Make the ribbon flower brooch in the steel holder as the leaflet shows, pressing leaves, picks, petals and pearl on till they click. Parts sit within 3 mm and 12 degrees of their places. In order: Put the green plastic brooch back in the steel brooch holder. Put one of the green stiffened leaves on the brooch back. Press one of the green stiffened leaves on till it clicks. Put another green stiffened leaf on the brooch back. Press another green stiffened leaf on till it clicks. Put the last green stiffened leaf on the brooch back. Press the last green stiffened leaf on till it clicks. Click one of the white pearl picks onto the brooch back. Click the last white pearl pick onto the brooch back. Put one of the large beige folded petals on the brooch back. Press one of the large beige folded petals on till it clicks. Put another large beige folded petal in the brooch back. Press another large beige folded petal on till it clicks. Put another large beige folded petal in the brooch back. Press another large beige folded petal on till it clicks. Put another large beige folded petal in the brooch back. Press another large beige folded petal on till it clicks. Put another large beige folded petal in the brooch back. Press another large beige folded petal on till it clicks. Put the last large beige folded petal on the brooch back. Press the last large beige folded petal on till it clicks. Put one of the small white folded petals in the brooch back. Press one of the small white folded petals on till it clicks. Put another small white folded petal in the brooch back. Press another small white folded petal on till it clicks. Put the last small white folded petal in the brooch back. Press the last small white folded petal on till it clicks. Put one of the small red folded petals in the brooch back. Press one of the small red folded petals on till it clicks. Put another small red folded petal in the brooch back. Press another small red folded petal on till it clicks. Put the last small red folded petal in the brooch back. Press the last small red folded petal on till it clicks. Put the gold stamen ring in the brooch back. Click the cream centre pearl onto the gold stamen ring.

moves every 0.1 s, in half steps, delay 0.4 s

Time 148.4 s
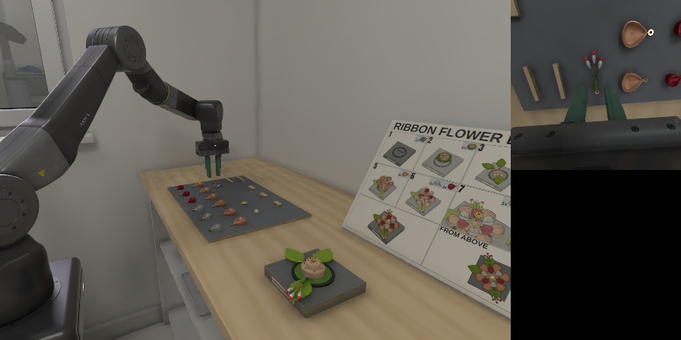C515 R463579510500600500412500453024e420478439

R499518497
R499508497
R499502497
hold
R499498497500500500476
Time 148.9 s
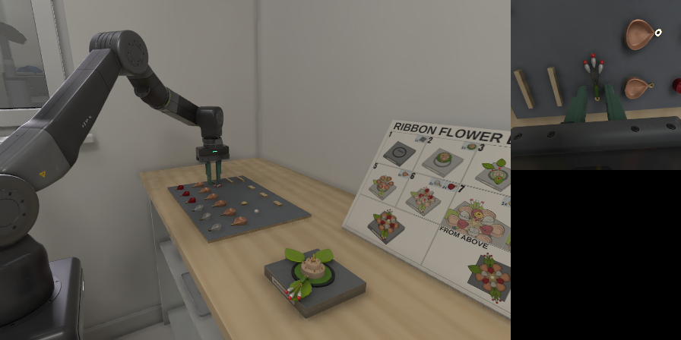C515 R463584510500600500412500453024e420480441

hold
hold
hold
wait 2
R499494497
R499488497
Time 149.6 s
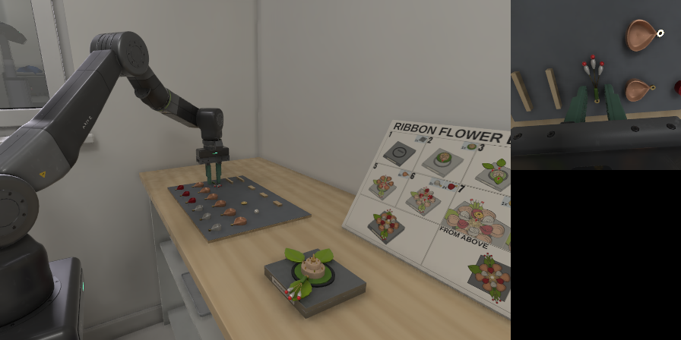C515 R463585510500600500412500453020e420481441

R499478497
R499470497
R498474499
R498486499
hold
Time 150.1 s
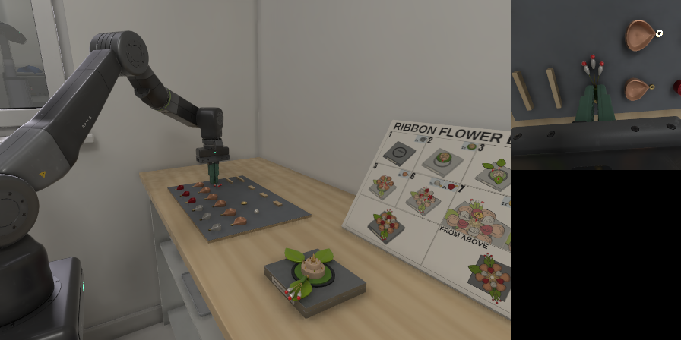C515 R463584510500600500412500453005e420480441

hold
R510472478500494500500
R521448455500486500500
R538442421503474499500
R553456394500462500500
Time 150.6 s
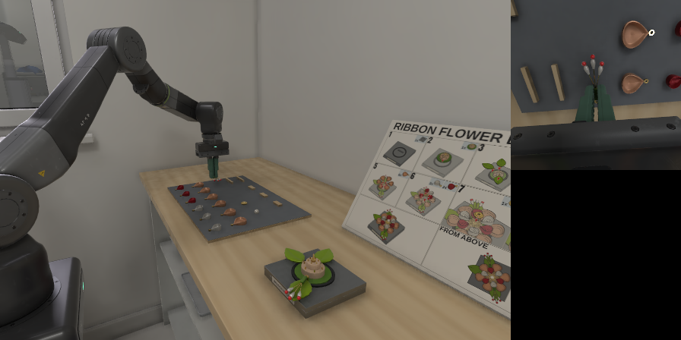C515 R463580510500600500412500453005e420478440

R560474382500452500500
R561492381498444499500
R562498379498442499500
R561498376498444499500
R561498376500444500500
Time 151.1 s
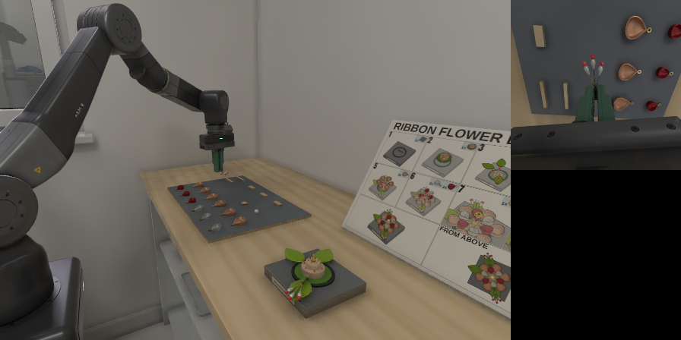C515 R471570494500600501422500437005e422468428

R560498378500442500500
R562498379498442499500
R562500379498442499500
R562500379498442499500
R562498379498444499500
